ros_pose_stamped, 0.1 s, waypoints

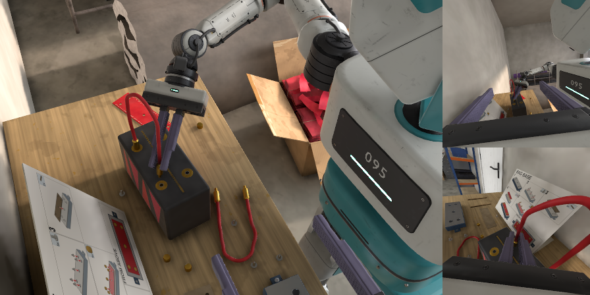R 395 -311 176, 59 61 -53, 74 -68 4, 12. L 380 65 428, -9 -99 -7, -100 9 2, 128. Base. Camera 569 285 959, -30 -56 -77, -88 47 0
right_pose: {position: {x: 0.3952, y: -0.3108, z: 0.1762}, orientation: {x: -0.797, y: -0.361, z: -0.450, w: 0.178}}
right_gripper: {position: 0.0123}
left_pose: {position: {x: 0.3799, y: 0.0646, z: 0.4275}, orientation: {x: 0.498, y: -0.536, z: 0.456, w: 0.507}}
left_gripper: {position: 0.1280}
base: {forward: 0.0000, left: 0.0000, turn_left: 0.000}

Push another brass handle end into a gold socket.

right_pose: {position: {x: 0.3983, y: -0.2913, z: 0.1782}, orientation: {x: -0.797, y: -0.361, z: -0.442, w: 0.197}}
right_gripper: {position: 0.0003}
left_pose: {position: {x: 0.3801, y: 0.0651, z: 0.4277}, orientation: {x: 0.498, y: -0.536, z: 0.456, w: 0.507}}
base: {forward: -0.0001, left: 0.0000, turn_left: 0.000}
